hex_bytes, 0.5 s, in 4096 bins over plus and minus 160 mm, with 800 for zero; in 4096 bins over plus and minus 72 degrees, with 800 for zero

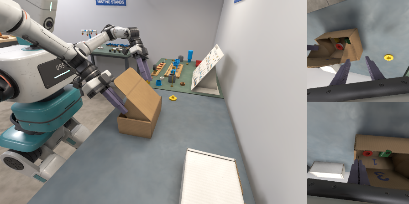R -107 335 486, 65 75 -15, 28 -5 96, 2. L -22 295 730, 34 79 -51, 34 40 85, 53. Base. Camera 1255, 2 52 86, 100 -3 0

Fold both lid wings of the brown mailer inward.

800800800800800800FFD4CB70BA1EA7E9398CC074800800800
